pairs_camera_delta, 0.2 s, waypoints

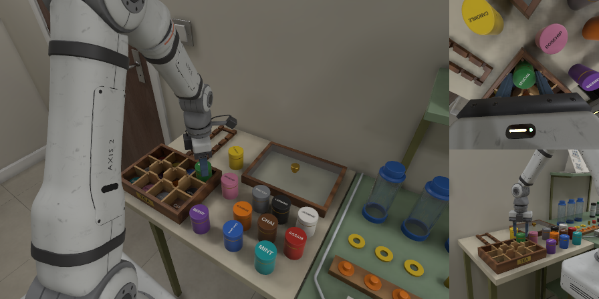R -62 48 824, 4 78 63, 17 61 -77, 47. Base. Camera 627, -5 -78 -63

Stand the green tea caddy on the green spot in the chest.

position x=+0 y=+3 z=+3 rotation rx=+0.1 ry=-0.1 rz=-0.4 grip=+15 | base forward=+0 left=+0 turn_left=+0.0
